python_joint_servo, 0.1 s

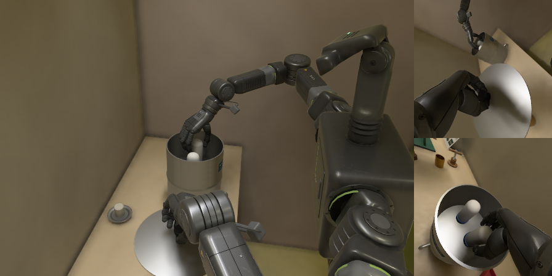R joints 119 71 -117 112 100 -45 -10, 473 -269 211, 0 0 -100, 69 72 0, 51, tips 16 14 124, 21 79 125, 4 79 125, -12 79 122, -27 81 109. L joints 107 79 -83 132 104 -55 -30, 392 204 308, 34 -1 -94, -20 98 -9, 18, tips 13 -32 124, 21 -64 125, 4 -66 125, -12 -60 122, -28 -63 110. Torso joints 209. Base. Camera 255 658 854, 17 -83 -54, -97 -22 4
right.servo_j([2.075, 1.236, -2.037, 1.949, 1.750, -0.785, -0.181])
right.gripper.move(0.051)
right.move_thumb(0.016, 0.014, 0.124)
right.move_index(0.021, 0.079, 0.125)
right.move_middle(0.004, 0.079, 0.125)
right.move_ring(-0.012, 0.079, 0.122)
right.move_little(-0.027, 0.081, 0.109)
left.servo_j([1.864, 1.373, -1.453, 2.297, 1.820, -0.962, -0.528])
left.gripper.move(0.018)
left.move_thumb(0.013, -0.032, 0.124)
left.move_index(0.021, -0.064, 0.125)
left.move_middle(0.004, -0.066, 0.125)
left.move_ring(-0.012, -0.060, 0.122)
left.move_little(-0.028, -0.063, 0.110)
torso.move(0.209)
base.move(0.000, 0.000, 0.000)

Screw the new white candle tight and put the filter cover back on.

right.servo_j([1.857, 1.195, -1.791, 1.785, 2.036, -0.975, -0.751])
right.move_thumb(0.016, 0.013, 0.124)
right.move_index(0.021, 0.080, 0.125)
right.move_ring(-0.012, 0.080, 0.122)
right.move_little(-0.027, 0.082, 0.109)
left.servo_j([1.866, 1.372, -1.459, 2.297, 1.820, -0.960, -0.529])
left.gripper.move(0.003)
left.move_thumb(0.015, -0.043, 0.121)
left.move_index(0.021, -0.054, 0.123)
left.move_middle(0.005, -0.063, 0.123)
torso.move(0.210)
